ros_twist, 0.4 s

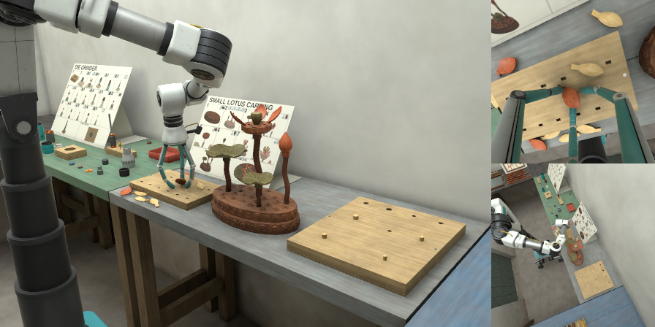R 451 -38 39, 7 6 -100, -72 -69 -9, 42, tips 0 -30 199, 23 13 201, -22 12 201. Base. Camera -303 -1208 543, 63 71 -31, 74 -68 -4

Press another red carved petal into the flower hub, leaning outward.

twist: {linear: {x: 0.000, y: 0.000, z: 0.000}, angular: {x: 0.00, y: 0.00, z: 0.00}}
gripper: {position: 0.036}
thumb: {thumb_x: 0.000, thumb_y: 0.000, thumb_z: 0.000}
index: {index_x: 0.000, index_y: 0.000, index_z: 0.000}
middle: {middle_x: 0.007, middle_y: -0.002, middle_z: 0.002}
cmd_vel: {linear: {x: 0.000, y: 0.000}, angular: {z: 0.000}}
